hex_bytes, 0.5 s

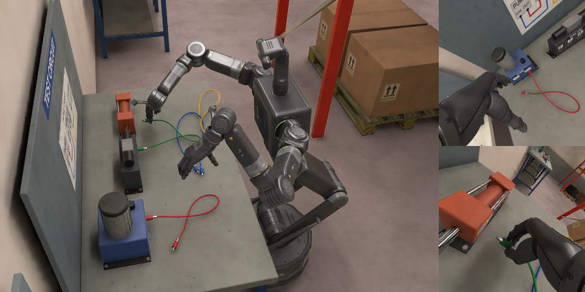R -327 1359 1688, -11 99 -3, -24 1 97, 11, tips 15 33 124, 23 61 125, 7 57 125, -10 42 56, -22 42 51. L -58 1073 1070, 12 99 3, 97 -12 22, 96, tips 15 12 123, 21 -106 124, 4 -106 125, -13 -107 122, -28 -104 102. Base. Camera 2264, 1 67 74, 100 -1 0

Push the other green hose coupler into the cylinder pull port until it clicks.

93081084B7F67E97F8FF68008008008008008008008008008008008008008008007FC803800800800800000800800800800800800800800800800800800800800800800800800
